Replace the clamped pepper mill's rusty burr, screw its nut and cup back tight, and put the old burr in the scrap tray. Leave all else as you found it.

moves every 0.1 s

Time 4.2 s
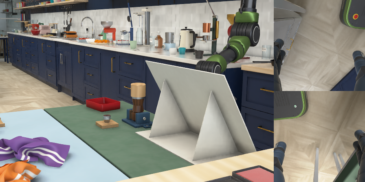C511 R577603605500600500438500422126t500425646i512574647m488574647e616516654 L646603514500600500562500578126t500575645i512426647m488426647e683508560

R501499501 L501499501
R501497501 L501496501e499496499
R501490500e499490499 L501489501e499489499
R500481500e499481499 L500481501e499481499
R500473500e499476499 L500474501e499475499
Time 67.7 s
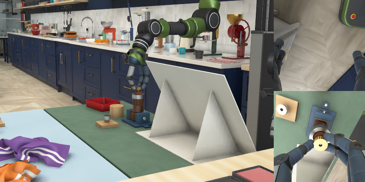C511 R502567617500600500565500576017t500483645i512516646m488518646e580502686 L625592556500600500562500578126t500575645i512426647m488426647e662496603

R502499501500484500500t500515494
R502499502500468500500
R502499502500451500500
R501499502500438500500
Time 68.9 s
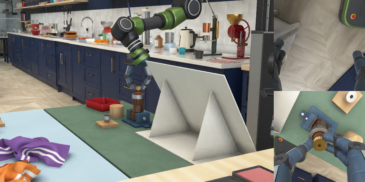C511 R503567617499600500407499537017t500482645i512515646m488516646e556488672 L625592556500600500562500578126t500575645i512426647m488426647e662496603

R499498502501426499500
R499498501501426499500
R499498501501426499500
R499498501501426500500
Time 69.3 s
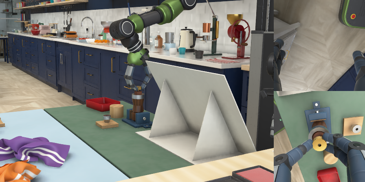C511 R503567617500600499415500447017t500481645i512515646m488516646e549479661 L625592556500600500562500578126t500575645i512426647m488426647e662496603

R499498501501425500500
R499499501501425501500
R499499501501425501500
R499499500501426501500
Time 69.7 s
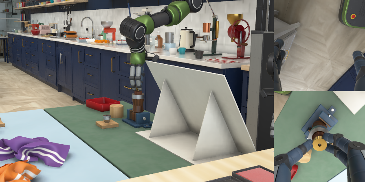C511 R503567617501600499482499402017t500481645i512515646m488516646e555481659 L625592556500600500562500578126t500575645i512426647m488426647e662496603

R499498500501426501500
R499499500500426502500
R499499500500425502500
R499498500500425502500
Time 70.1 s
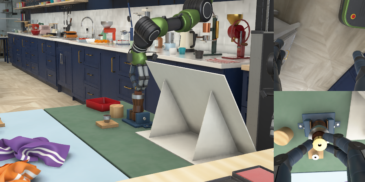C511 R503567618502600499551499414017t500481645i512515646m488516646e567491666 L625592556500600500562500578126t500575645i512426647m488426647e662496603

R500498500500425502500
R500499500500426502500
R500499500499426501500
R500499500499427501500
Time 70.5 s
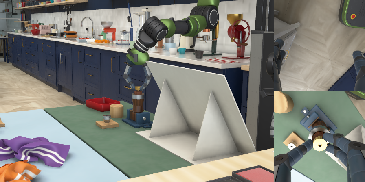C511 R503567618502600501600498491017t500482645i512515646m488516646e577499677 L625592556500600500562500578126t500575645i512426647m488426647e662496603

R501499500498430501500
R501498500498438502500
R501498500498457502500
hold
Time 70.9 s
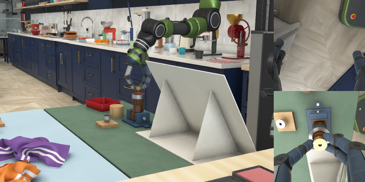C511 R503566617500600501585499552017t500482645i512515646m488517646e581501685 L625592556500600500562500578126t500575645i512426647m488426647e662496603

hold
R501499500
hold
Rt500515494m500491497
R501499500500501500500t500507498i500495498m500496499
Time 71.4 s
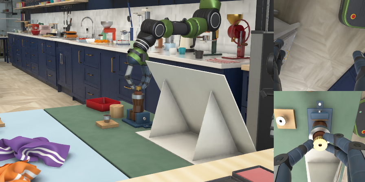C511 R502566617500600500583500555017t500482645i512516646m488517646e581502685 L625592556500600500562500578126t500575645i512426647m488426647e662496603

R501499500500503500500t500499500i500500501m500499500
R501499500500510500500t500498500i500501500m500501500
R501499501500521500500t500497500i500502500m500502500
R501499501500536500500t500497500i500504500m500504500
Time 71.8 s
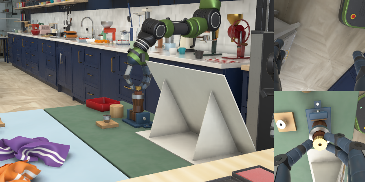C511 R503566617500600500590500543022t500479645i512518647m488519646e581501685 L625592556500600500562500578126t500575645i512426647m488426647e662496603

R501499501500552500500t500495500i500507500m500505500
R501498500500564500500
R500497500500570501500t500498500
R500497500501573501500
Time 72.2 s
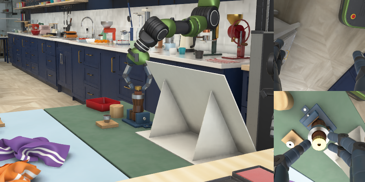C511 R503566617501600499597499476032t500475645i512524647m488523646e578499679 L625592556500600500562500578126t500575645i512426647m488426647e662496603

R499497500501573501500
R500497500501573501500
R500497501501573500500
R501497501501573499500
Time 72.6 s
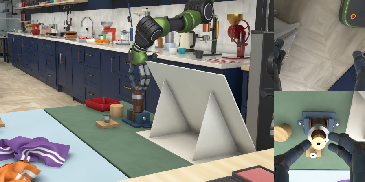C511 R503566617499600499548499412032t500475645i512524647m488524646e569493667 L625592556500600500562500578126t500575645i512426647m488426647e662496603

R500497502501573499500
R501497502501559499500
R501497503501537499500
hold
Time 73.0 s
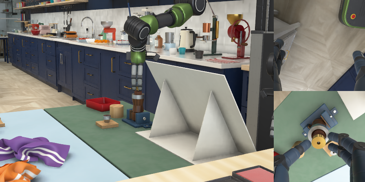C511 R502566617499600500489500401032t500475645i512525647m488524646e559484660 L625592556500600500562500578126t500575645i512426647m488426647e662496603

hold
hold
hold
Rt500504500i500494499m500495500
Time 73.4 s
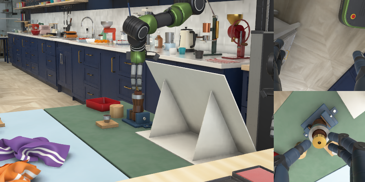C511 R503565617500600500487500401032t500475645i512524647m488524646e558484660 L625592556500600500562500578126t500575645i512426647m488426647e662496603

hold
Rt500504500i500494500
Rt500504500i500495500m500495500
Rt500499500i500496500m500495500
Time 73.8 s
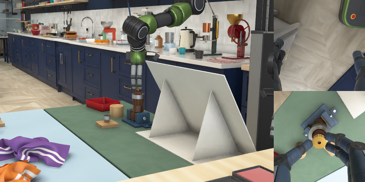C511 R502565617500600500487500401022t500479645i512518647m488518646e558483660 L625592556500600500562500578126t500575645i512426647m488426647e662496603

Rt500499500i500499500
Rm500495500
Rm500495500
Rt500504499i500497499m500498499
Rt500508498i500493498m500495498
R501499501500498500500i500494498m500496498
R501499501500488500500t500508498i500493498m500494498
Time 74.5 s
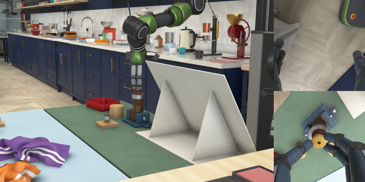C511 R502565617500600500487500401019t500480645i512517647m488514647e558483660 L625592556500600500562500578126t500575645i512426647m488426647e662496603

R501499500500475500500t500509497i500492497m500493497
R502499500500459500500t500510496i500491497m500492497
R502499500500448500500i500490497m500492497
R502499501500441500500t500511496m500492497
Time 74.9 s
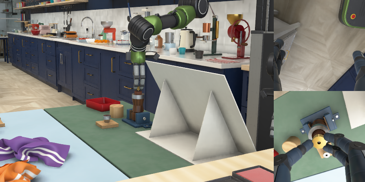C511 R502565617500600500524500403017t500480645i512516646m488513646e563488663 L625592556500600500562500578126t500575645i512426647m488426647e662496603

R501499501500438501500t500513495i500489496m500490496
R501499501500436501500t500514495i500488496m500489496
R501499502500436501500t500515495i500487496
R501499502500436501500
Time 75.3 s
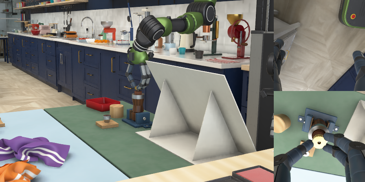C511 R503565617501600500581499442017t500481645i512516646m488513646e573496671 L625592556500600500562500578126t500575645i512426647m488426647e662496603

R501499502500436501500i500487495
R501499502499436501500
R500499502499438501500
R500499502499445501500
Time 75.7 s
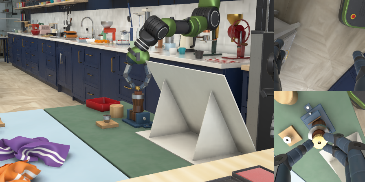C511 R503565617501600501600499510016t500481645i512516647m488513646e579500681 L625592556500600500562500578126t500575645i512426647m488426647e662496603

R499499502499455501500
R499499502499467501500
R499498502499477501500
R499497502
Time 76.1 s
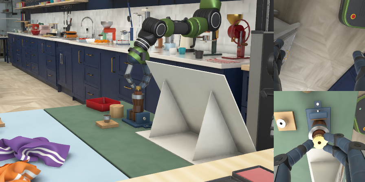C511 R503565617500600501587499549016t500481645i512516647m488513646e581502685 L625592556500600500562500578126t500575645i512426647m488426647e662496603

R499495501499494500500
hold
hold
hold
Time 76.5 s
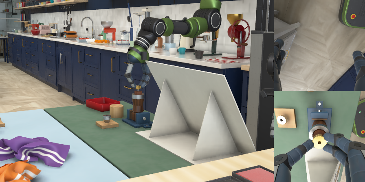C511 R503565617500600500583500556016t500481645i512516647m488513646e581502686 L625592556500600500562500578126t500575645i512426647m488426647e662496603

R500497501
R500491502
R500484503
R503479510500503500500
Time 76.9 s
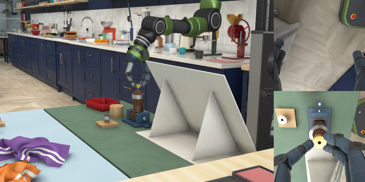C511 R503563617500600500583500556016t500481645i512516647m488513646e581502686 L625592556500600500562500578126t500575645i512426647m488426647e662496603

R508479518500506500500t500512496i500488496m500490497
R515487532500509500500t500509497i500490496m500492497
R521500543500511500500
R523519548500512500500
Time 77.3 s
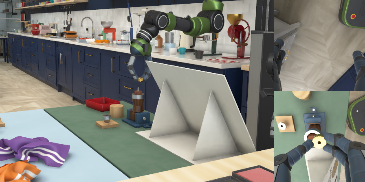C511 R506558626500600500587500549017t500481645i512516647m488513646e587504692 L625592556500600500562500578126t500575645i512426647m488426647e662496603

R522536546500513500500t500511496
R518550539500513500500t500510497m500493497
R515557532500514500500
R511557524500514500500
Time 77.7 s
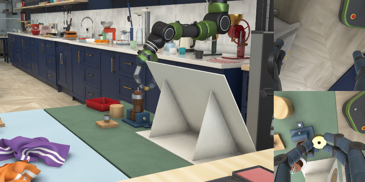C511 R512572639500600500594500535017t500480645i512516646m488513646e596505699 L625592557500600500562500578126t500575645i512426647m488426647e662496603

R508555517500514500500t500512496i500489496m500492497
R505549510500513500500t500513495i500488495m500490496
R503544505500513500500t500515494i500487495m500489496
R502537502500512500500
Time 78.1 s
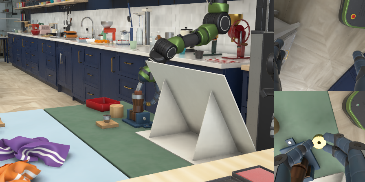C511 R514589643500600500598500520017t500481645i512516646m488513646e595505699 L625592556500600500562500578126t500575645i512426647m488426647e662496603

R501531502500512501500
R501523501500511501500t500514495
R501516501500509501500
R501509500500506500500t500509497i500490496m500493497
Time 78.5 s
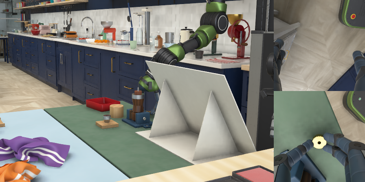C511 R515598644500600500600500508016t500481645i512516646m488513646e592505696 L625592556500600500562500578126t500575645i512426647m488426647e662496603

hold
hold
R501500501i500490497
hold
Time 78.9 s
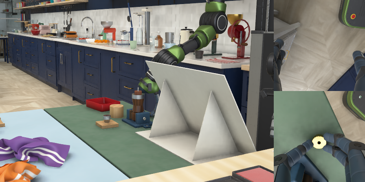C511 R514599643500600500600500505017t500480645i512516646m488513646e591504695 L625592556500600500562500578126t500575645i512426647m488426647e662496603

hold
hold
R501499501t500507498i500492497m500495498
R501498501t500503499i500497499m500498499
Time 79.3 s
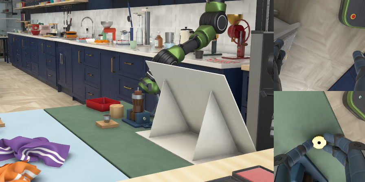C511 R514599644500600500600500505017t500480645i512516647m488513646e591504695 L625592556500600500562500578126t500575645i512426647m488426647e662496603

R501496501t500499500i500501500m500501500
R501493501t500498500i500502500m500502500
R501486500t500497500i500503500m500503500
R500477500t500496500i500504500m500504500
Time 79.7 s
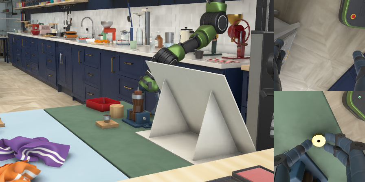C511 R515598644500600500600500505022t500478645i512519647m488515646e592505696 L625592556500600500562500578126t500575645i512426647m488426647e662496603

R500465500t500488500i500513500m500516500
R499455498500501500500i500514500m500516500
R498445493500502500500m500513500
R495438486i500505500
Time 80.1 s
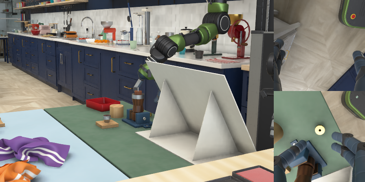C511 R514582642500600500600500504048t500466645i512532647m488531646e595505698 L625592556500600500562500578126t500575645i512426647m488426647e662496603

R491436478500502500500
R487439471500502500500
R483448463500503500500
R481459457
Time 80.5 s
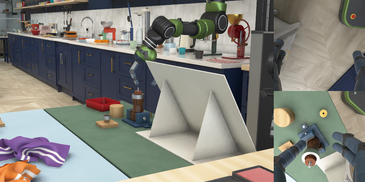C511 R509563633499600500600501501050t500466645i512533647m488533646e591504694 L625592556500600500562500578126t500575645i512426647m488426647e662496603

R481475456500502499500
R483488459500502499500
R486499468500502500500
R490505477500502500500
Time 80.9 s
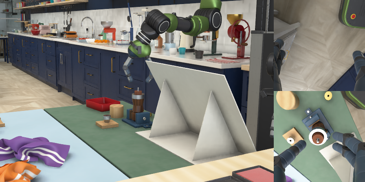C511 R504560620500600500600500499050t500466645i512533647m488533646e581501683 L625592556500600500562500578126t500575645i512426647m488426647e662496603

R495505488
R498503495
hold
hold
hold
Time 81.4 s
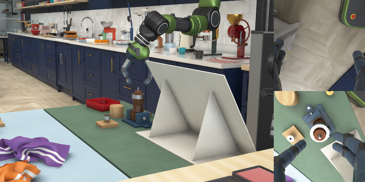C511 R503561617500600500600500498050t500466645i512533647m488533646e579500680 L625592556500600500562500578126t500575645i512426647m488426647e662496603

hold
hold
R500499501
hold
R500499501
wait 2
R501507501t500504500i500495499m500495500
R501514501
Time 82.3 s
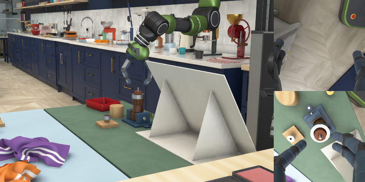C511 R502561617500600500600500498049t500466645i512532647m488532646e579500680 L625592556500600500562500578126t500575645i512426647m488426647e662496603

R501521502t500504500i500495500
R500522502t500504500i500496500m500495500
R500518502t500504500i500496500m500495500
R501512501t500504500i500495500
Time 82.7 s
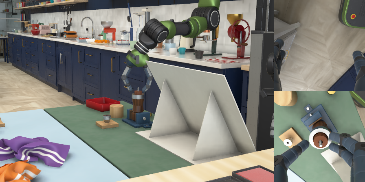C511 R502569618500600500600500498036t500472645i512526646m488525646e578500680 L625592556500600500562500578126t500575645i512426647m488426647e662496603

Rt500504500m500495500
Rt500504500i500496500m500496500
Rt500504500i500496500m500496500
Rt500504500i500496500m500495500
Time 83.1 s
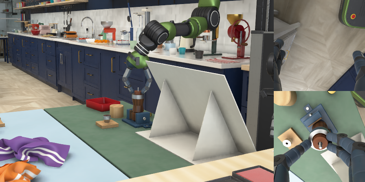C511 R502570618500600500600500498027t500477645i512521646m488521646e578500680 L625592556500600500562500578126t500575645i512426647m488426647e662496603

Rt500504500i500496500
Rt500504500i500496500m500501500
Rt500499500i500496500m500501500
Rt500502499i500499499m500497499
Rt500507497i500495498m500492498
Rt500509497
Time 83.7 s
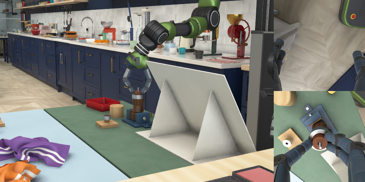C511 R503570618500600500600500498023t500479645i512518646m488519647e578500680 L625592556500600500562500578126t500575645i512426647m488426647e662496603

R500498501t500510497i500494498m500492498
R500496501i500493498
R500491501m500491497
R501485501m500490497
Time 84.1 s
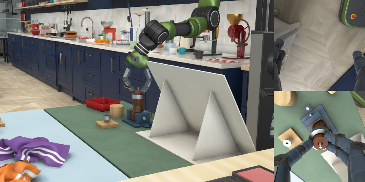C511 R502569618500600500600500498021t500481644i512518646m488520647e579500680 L625592556500600500562500578126t500575645i512426647m488426647e662496603

R501480500
R501477500
R500473501500501500500t500510496i500492497m500489496
R499467503t500512496i500491497m500488496
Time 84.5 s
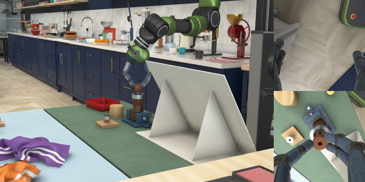C511 R502562618500600500600500498021t500480644i512517646m488519647e579500681 L625592556500600500562500578126t500575645i512426647m488426647e662496603

R493469514t500513496i500490497m500487496
R484476529500501500500
R476488544500501500500
R469497554
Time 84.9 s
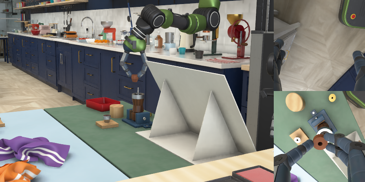C511 R498554625500600500600500497020t500481645i512517646m488519647e579501683 L625592556500600500562500578126t500575645i512426647m488426647e662496603

R467505558500501500500
R466512559500502500500
R467517559
R467520558
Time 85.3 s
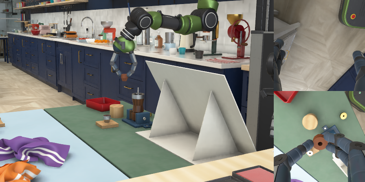C511 R487557643501600500600499495020t500481645i512517646m488519647e578501689 L625592557500600500562500578126t500575645i512426647m488426647e662496603

R467521558500501501500
R467522558500502501500
R467522558
R467522558
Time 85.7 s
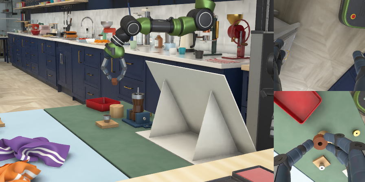C511 R476565662501600499600499494020t500481645i512517646m488519647e574501693 L625592556500600500562500578126t500575645i512426647m488426647e662496603

R468522556501501501500
R470522553
R474524546501502501500
R480526537
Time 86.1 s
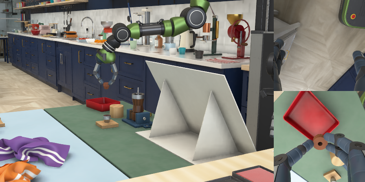C511 R466573680501600500600499493020t500481645i512517646m488519647e566499696 L625592557500600500562500578126t500575645i512426647m488426647e662496603

R486526526
R493524516500501501500
R497518508
hold
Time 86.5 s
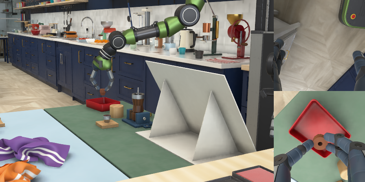C511 R461581686500600500600500491020t500481645i512517646m488519647e560496697 L625592557500600500562500578126t500575645i512426647m488426647e662496603

hold
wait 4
R502498500
hold
hold
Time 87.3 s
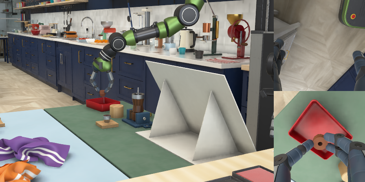C511 R461582687500600500600500491020t500481645i512517646m488519647e560496697 L625592557500600500562500578126t500575645i512426647m488426647e662496603

hold
R502505500
R502513500
R502520500
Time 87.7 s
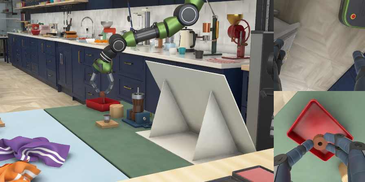C511 R462585686500600500600500491020t500481645i512517646m488519647e559496697 L625592557500600500562500578126t500575645i512426647m488426647e662496603

R501523500
R501522500
R501520500
R501516500
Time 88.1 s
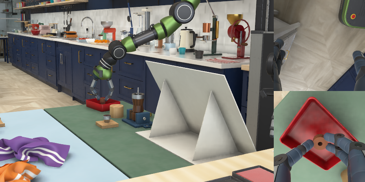C511 R462592686500600500600500491020t500481645i512517646m488519647e554493696 L625592556500600500562500578126t500575645i512426647m488426647e662496603

R502512500
hold
hold
hold
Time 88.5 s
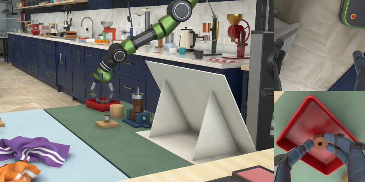C511 R462595686500600500600500491020t500481645i512517646m488519647e551491696 L625592557500600500562500578126t500575645i512426647m488426647e662496603

hold
hold
Rt500509497i500493498m500490496
R501497500t500503499i500498499m500496499
R501496500t500499500i500501500m500501500
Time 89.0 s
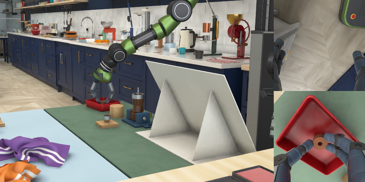C511 R462595686500600500600500491021t500480645i512517646m488519647e551491696 L625592557500600500562500578126t500575645i512426647m488426647e662496603

R501493500t500498500i500502500m500502500
R501485501t500497500i500503500m500503500
R501476500t500496500i500504500m500504500
R503465497500498500500t500488500i500513500m500512500
